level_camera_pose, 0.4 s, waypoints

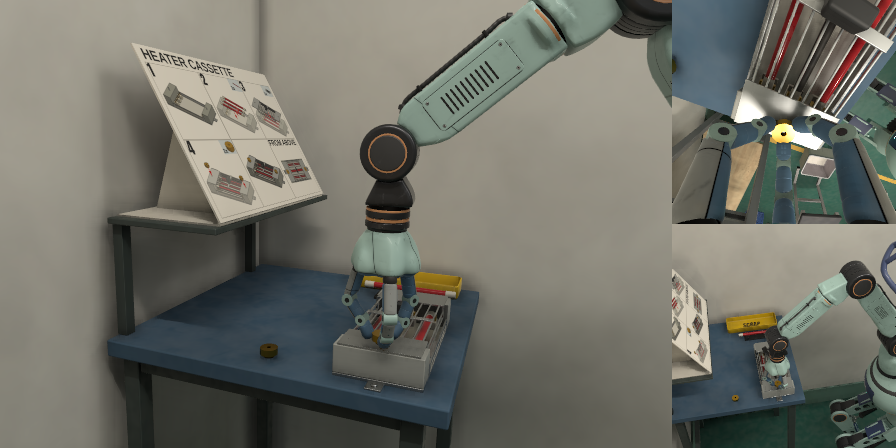R 73 276 664, 0 100 1, 90 0 -44, 23, tips 0 -19 146, 16 10 145, -17 9 146. Base. Camera 345, 1 18 98, 100 -3 0
R518569416500600501590500456023t500500500i500500500m500500500 B500500500

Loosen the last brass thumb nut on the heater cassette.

R518569416500600500552500415033t500494500i504503500m496502500
